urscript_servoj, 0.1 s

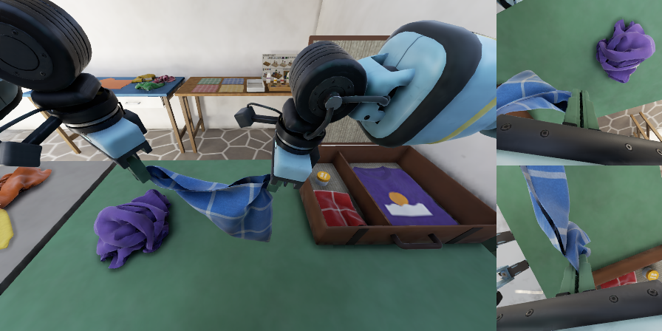R joints 130 30 -87 116 -77 84 5, 402 -52 1120, 14 16 -98, 98 -13 11, 2. L joints 142 50 -94 121 111 -93 38, 396 205 1155, 13 -1 -99, 54 84 6, 2. Torso joints 455. Base. Head 0 41. Camera 168 0 1378, 75 0 -66, 0 -100 0
servoj([2.2663, 0.5155, -1.5212, 2.0310, -1.3434, 1.4646, 0.0891]) # right
rq_move(250) # right
servoj([2.4785, 0.8734, -1.6486, 2.1182, 1.9314, -1.6308, 0.6709]) # left
rq_move(251) # left
set_torso([0.455])
set_base([0.000, 0.000, 0.0000])
set_head([-0.0011, 0.7224])

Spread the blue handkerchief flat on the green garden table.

servoj([2.2922, 0.5151, -1.4988, 2.0275, -1.2900, 1.5082, 0.0559]) # right
rq_move(252) # right
servoj([2.5056, 0.8823, -1.6751, 2.1337, 1.9561, -1.6219, 0.5309]) # left
rq_move(245) # left
set_torso([0.454])
set_base([0.000, 0.000, -0.0004])
set_head([-0.0011, 0.7237])
